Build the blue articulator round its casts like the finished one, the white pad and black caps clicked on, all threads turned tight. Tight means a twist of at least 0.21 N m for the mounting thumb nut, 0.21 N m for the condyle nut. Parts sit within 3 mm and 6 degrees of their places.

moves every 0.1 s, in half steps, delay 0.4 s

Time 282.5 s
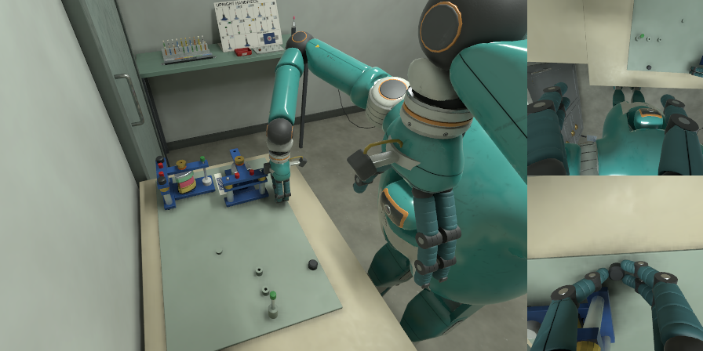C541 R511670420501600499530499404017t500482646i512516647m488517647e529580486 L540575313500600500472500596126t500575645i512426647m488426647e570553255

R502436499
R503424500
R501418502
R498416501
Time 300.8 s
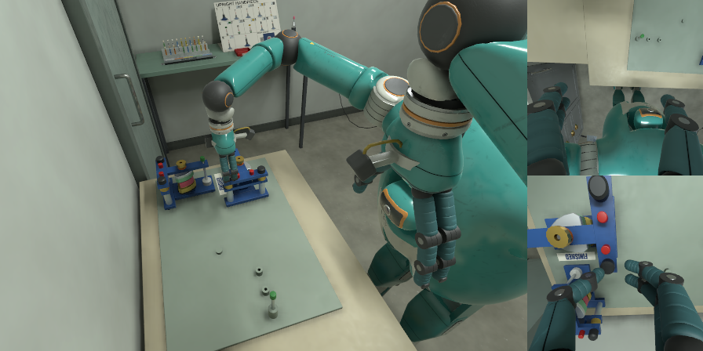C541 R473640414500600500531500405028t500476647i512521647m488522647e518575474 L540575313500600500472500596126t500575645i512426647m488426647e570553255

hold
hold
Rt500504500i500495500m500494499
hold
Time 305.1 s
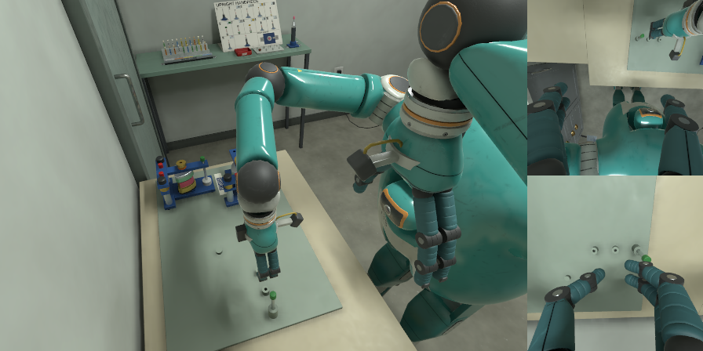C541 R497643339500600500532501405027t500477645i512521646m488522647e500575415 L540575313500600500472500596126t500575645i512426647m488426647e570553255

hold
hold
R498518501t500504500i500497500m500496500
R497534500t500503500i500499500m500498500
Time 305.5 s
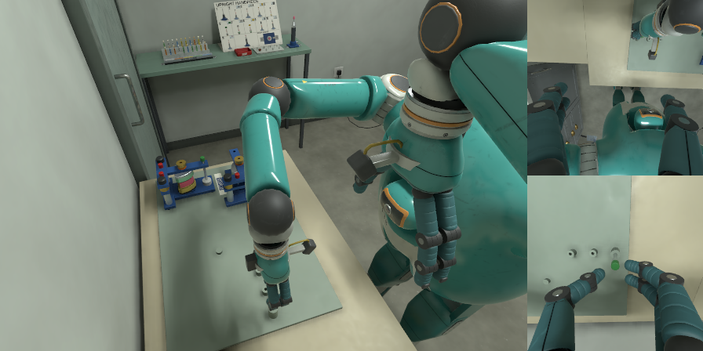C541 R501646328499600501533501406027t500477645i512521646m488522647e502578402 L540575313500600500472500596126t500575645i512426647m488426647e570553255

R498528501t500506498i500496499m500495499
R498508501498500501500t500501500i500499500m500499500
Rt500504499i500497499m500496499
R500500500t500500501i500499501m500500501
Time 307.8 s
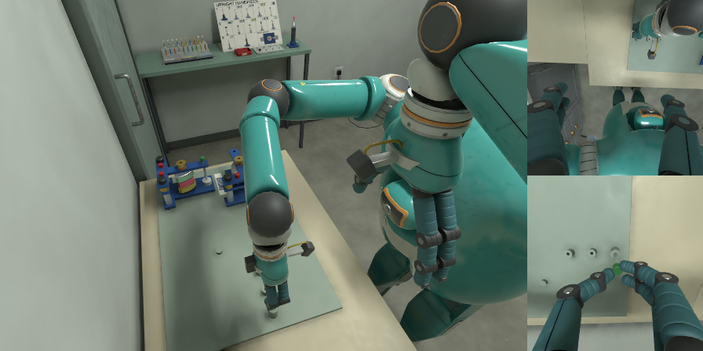C541 R500647329499600500533500406007t500491644i512514645m488517646e502579403 L540575313500600500472500596126t500575645i512426647m488426647e570553255

R467468619502506499500e501482615
R467468619502504499500e510482613
R468470617502504499500e516488609
R468470617502506499500e524490606
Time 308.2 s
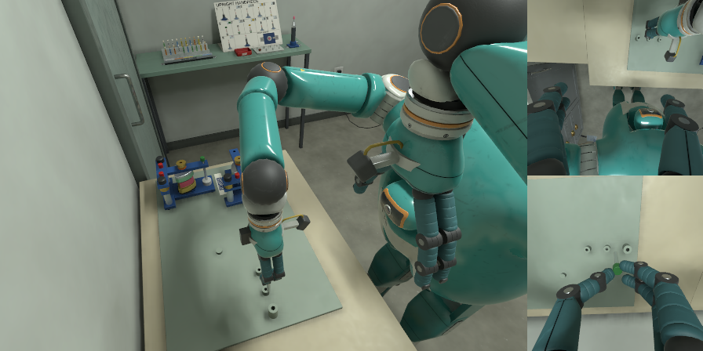C541 R498637339499600500531500405007t500491644i512514645m488517646e501573414 L540575313500600500472500596126t500575645i512426647m488426647e570553255

R468468617500506500500e533486602
R468470617502506499500
R468468617
R470470615502504499500
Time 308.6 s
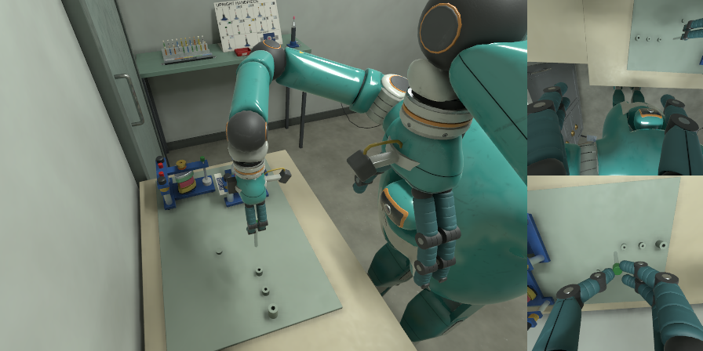C541 R491631365499600500528500404007t500491644i512514645m488517646e503569439 L540575313500600500472500596126t500575645i512426647m488426647e570553255

R469468618501506502500
R469468618501506502500e551494567
R469468618502506499500e549494558
R470470615502506499500e546498551
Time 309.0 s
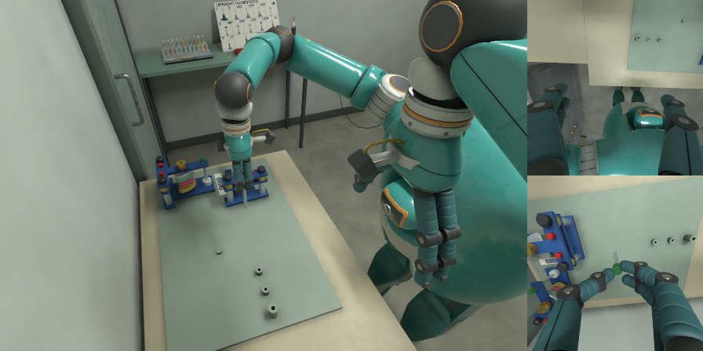C541 R484624390500600500524500403007t500491644i512514645m488517646e511568460 L540575313500600500472500596126t500575645i512426647m488426647e570553255

R468470617e544500545
R468468617500504500500e540496535
R470474613500506500500e533500528
R474500597
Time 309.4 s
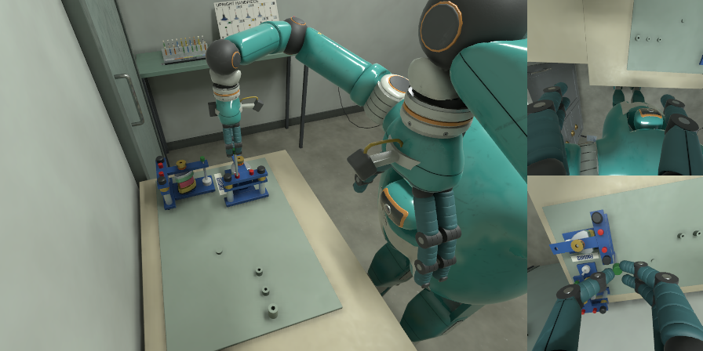C541 R477617415500600500520500402007t500491644i512514645m488517646e522567475 L540575313500600500472500596126t500575645i512426647m488426647e570553255

R479532577503504500500
R486552542
R495554513
R500536500
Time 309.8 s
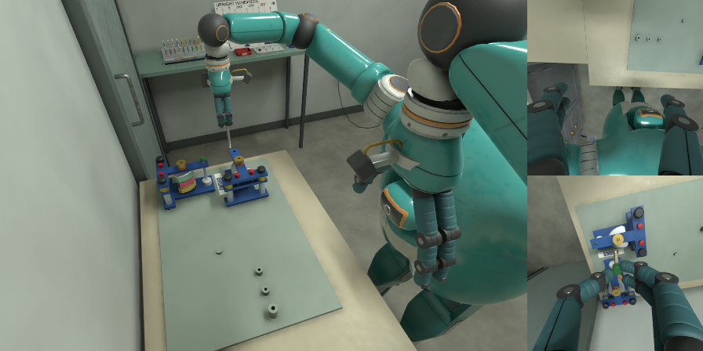C541 R471611440500600499516499401007t500491644i512514645m488517646e530567483 L540575313500600500472500596126t500575645i512426647m488426647e570553255

hold
hold
hold
R514504502497500500500
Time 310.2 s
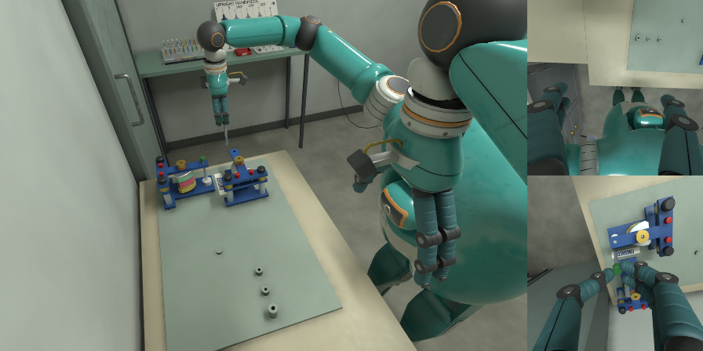C541 R468620451500600500515500401007t500491644i512514645m488517646e533569486 L540575313500600500472500596126t500575645i512426647m488426647e570553255

R527512507496500498500
R526516509496500498500
R515518504
R506516501499500498500
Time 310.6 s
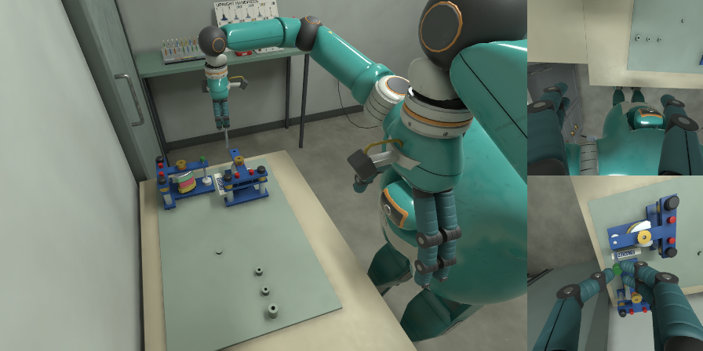C541 R468621451500600500515500401007t500491644i512514645m488517646e533570486 L540575313500600500472500596126t500575645i512426647m488426647e570553255

R500514500
hold
hold
hold
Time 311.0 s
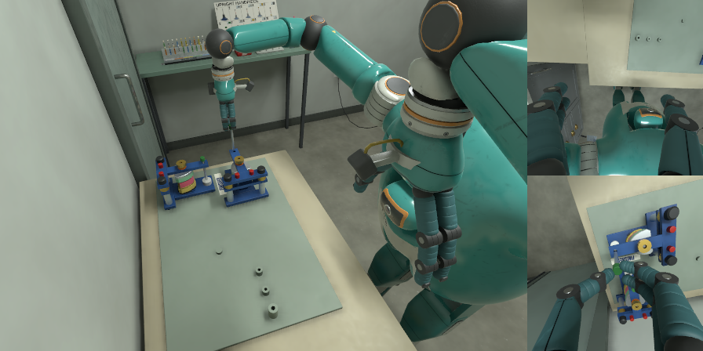C541 R473624452501600498515498401007t500491644i512514645m488517646e537570489 L540575313500600500472500596126t500575645i512426647m488426647e570553255

R500520500
R500542500
R498556501
R498560501
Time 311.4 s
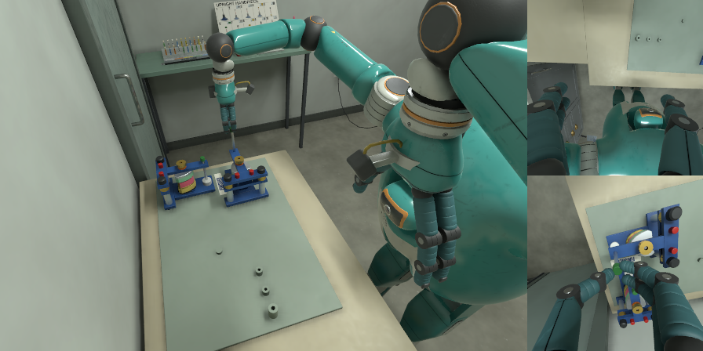C541 R473626452501600498515497401007t500491644i512514645m488517646e537570489 L540575313500600500472500596126t500575645i512426647m488426647e570553255

R500556500
R500544500
R500526500
hold
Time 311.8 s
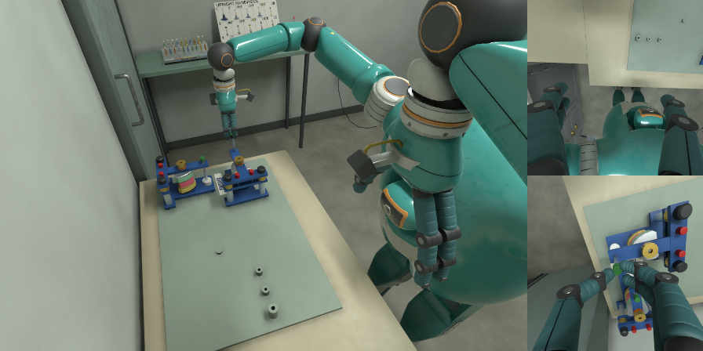C541 R473634452501600498515497401007t500491644i512514645m488517646e537572490 L540575313500600500472500596126t500575645i512426647m488426647e570553255

hold
hold
Rt500503499i500495498
Rt500499500i500499500
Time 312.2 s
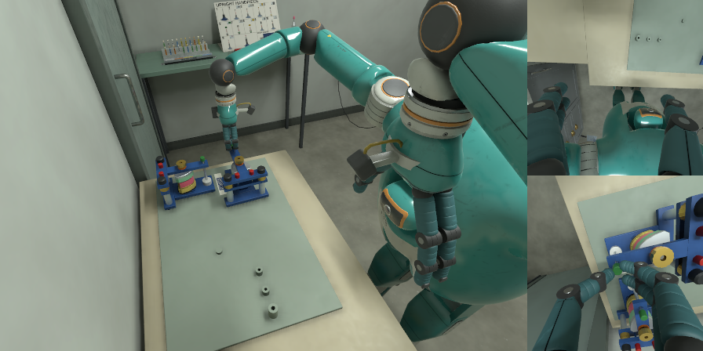C541 R473643452501600498515497401007t500491644i512514645m488517646e536573490 L540575313500600500472500596126t500575645i512426647m488426647e570553255

Rt500498500i500501500m500502500
Rt500497500i500503500m500503500
Rt500497500i500504500m500505500
Rt500489500i500509500m500508500
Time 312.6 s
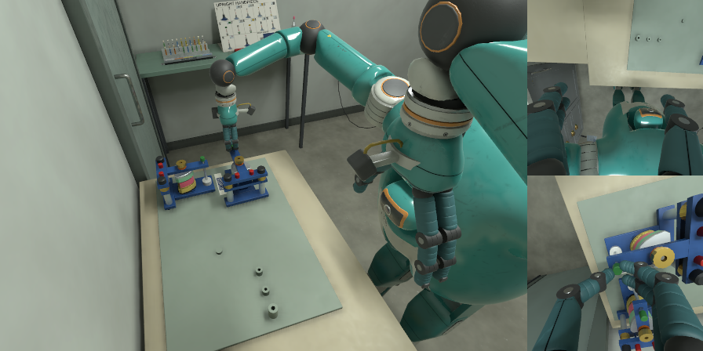C541 R473643452501600498515497401007t500491644i512514645m488517646e536573490 L540575313500600500472500596126t500575645i512426647m488426647e570553255

Rt500484500i500512501m500511500
Ri500509501m500507500
Rt500491500m500503500
hold
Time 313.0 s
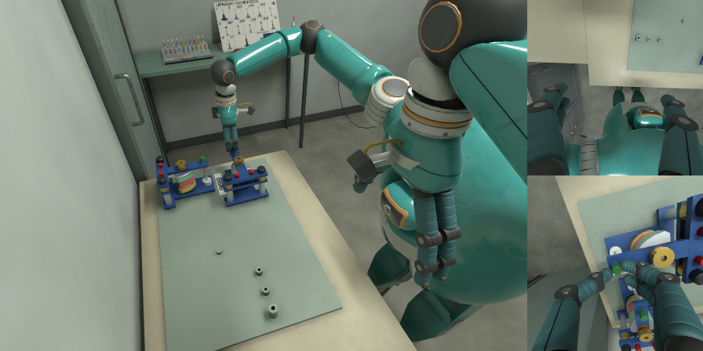C541 R473643452501600498515497401013t500488645i512517645m488519646e536573490 L540575313500600500472500596126t500575645i512426647m488426647e570553255

R500498500
hold
R500488500
R500474500
